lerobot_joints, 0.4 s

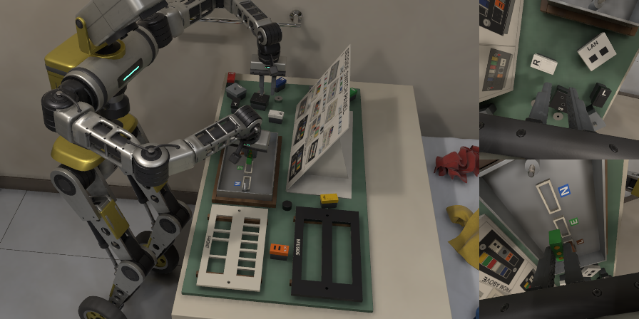R joints 83 11 -87 79 99 -72 -38, 447 80 112, -12 39 -91, -97 -23 3, 14. L joints 103 79 -104 115 -88 88 -34, 369 361 129, 0 0 -100, -94 -35 0, 24. Torso joints 402. Base. Camera 1015 -1145 1311, -33 66 -67, 89 45 1
{"right_j1.pos": 83.1, "right_j2.pos": 11.1, "right_j3.pos": -86.5, "right_j4.pos": 78.9, "right_j5.pos": 98.9, "right_j6.pos": -72.3, "right_j7.pos": -37.6, "right_grip.pos": 12, "left_j1.pos": 103.4, "left_j2.pos": 79.3, "left_j3.pos": -104.3, "left_j4.pos": 115.1, "left_j5.pos": -88.4, "left_j6.pos": 88.1, "left_j7.pos": -33.9, "left_grip.pos": 21, "t1.pos": 401.8, "forward.pos": 0.0, "left.pos": 0.0, "turn_left.pos": 0.0}

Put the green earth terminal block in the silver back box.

{"right_j1.pos": 78.4, "right_j2.pos": 7.8, "right_j3.pos": -88.1, "right_j4.pos": 77.4, "right_j5.pos": 97.2, "right_j6.pos": -67.7, "right_j7.pos": -45.0, "right_grip.pos": 0, "left_j1.pos": 103.6, "left_j2.pos": 79.4, "left_j3.pos": -104.2, "left_j4.pos": 115.1, "left_j5.pos": -88.2, "left_j6.pos": 88.3, "left_j7.pos": -33.9, "left_grip.pos": 21, "t1.pos": 400.3, "forward.pos": 0.2, "left.pos": -0.1, "turn_left.pos": 0.0}
